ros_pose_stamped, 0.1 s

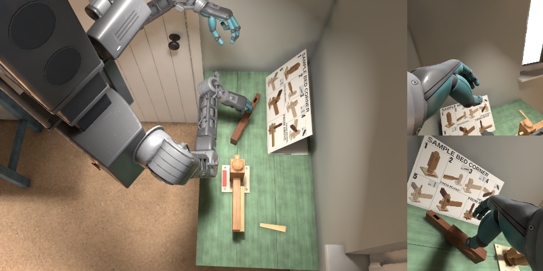R 518 -169 943, 13 -12 -98, 36 -92 16, 58, tips 15 10 124, 24 83 125, 6 84 125, -10 40 66. L 516 -86 1379, -29 -58 -76, -52 76 -39, 27, tips 15 -26 124, 24 -67 125, 6 -68 125, -10 -40 66. Base. Camera -115 -539 2442, 26 26 -93, 62 -78 -4
right_pose: {position: {x: 0.5181, y: -0.1694, z: 0.9433}, orientation: {x: 0.978, y: 0.189, z: 0.052, w: 0.069}}
right_gripper: {position: 0.0583}
right_thumb: {thumb_x: 0.0151, thumb_y: 0.0101, thumb_z: 0.1239}
right_index: {index_x: 0.0238, index_y: 0.0832, index_z: 0.1253}
right_middle: {middle_x: 0.0063, middle_y: 0.0835, middle_z: 0.1251}
right_ring: {ring_x: -0.0099, ring_y: 0.0401, ring_z: 0.0662}
left_pose: {position: {x: 0.5155, y: -0.0861, z: 1.3793}, orientation: {x: 0.218, y: -0.913, z: 0.265, w: 0.222}}
left_gripper: {position: 0.0266}
left_thumb: {thumb_x: 0.0153, thumb_y: -0.0258, thumb_z: 0.1242}
left_index: {index_x: 0.0236, index_y: -0.0672, index_z: 0.1251}
left_middle: {middle_x: 0.0064, middle_y: -0.0676, middle_z: 0.1252}
left_ring: {ring_x: -0.0100, ring_y: -0.0405, ring_z: 0.0663}
base: {forward: 0.0000, left: 0.0000, turn_left: 0.000}

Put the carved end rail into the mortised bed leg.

right_pose: {position: {x: 0.5216, y: -0.1849, z: 0.9251}, orientation: {x: 0.991, y: 0.128, z: 0.037, w: 0.026}}
right_gripper: {position: 0.0582}
right_index: {index_x: 0.0238, index_y: 0.0834, index_z: 0.1253}
right_middle: {middle_x: 0.0062, middle_y: 0.0838, middle_z: 0.1250}
right_ring: {ring_x: -0.0099, ring_y: 0.0401, ring_z: 0.0663}
left_pose: {position: {x: 0.5157, y: -0.0862, z: 1.3795}, orientation: {x: 0.218, y: -0.913, z: 0.265, w: 0.222}}
left_gripper: {position: 0.0264}
left_thumb: {thumb_x: 0.0153, thumb_y: -0.0259, thumb_z: 0.1242}
left_index: {index_x: 0.0242, index_y: -0.0679, index_z: 0.1256}
left_middle: {middle_x: 0.0063, middle_y: -0.0674, middle_z: 0.1251}
left_ring: {ring_x: -0.0100, ring_y: -0.0405, ring_z: 0.0664}
